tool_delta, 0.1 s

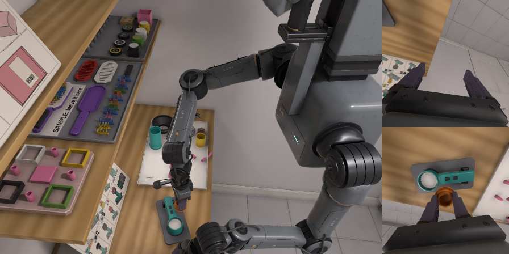R 0 1063 719, 0 100 0, -36 0 93, 35. L -10 971 398, -46 88 -12, 13 -6 -99, 94. Base. Camera 1175, 3 67 74, 100 -4 0

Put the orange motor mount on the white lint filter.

R526469513500501499491 L500500500500500500500 B500500500
